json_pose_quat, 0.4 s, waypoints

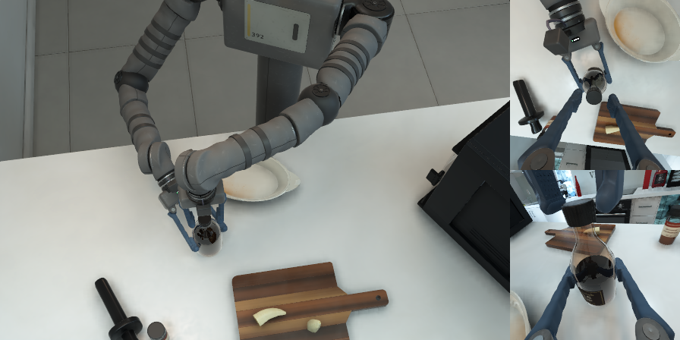R 662 -16 67, 54 76 -37, 82 -58 0, 75. L 662 -16 191, 0 0 -100, -44 90 0, 52. Camera 1163 239 1506, -45 -12 -89, -29 96 2
{"right": {"position": [0.662, -0.016, 0.067], "rotation": [0.258, -0.736, -0.380, -0.497], "gripper": 0.075}, "left": {"position": [0.662, -0.016, 0.191], "rotation": [0.001, -0.227, 0.974, 0.001], "gripper": 0.052}}

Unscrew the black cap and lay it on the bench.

{"right": {"rotation": [0.254, -0.736, -0.381, -0.498], "gripper": 0.062}, "left": {"position": [0.662, -0.016, 0.181], "rotation": [0.002, -0.227, 0.974, 0.000], "gripper": 0.012}}
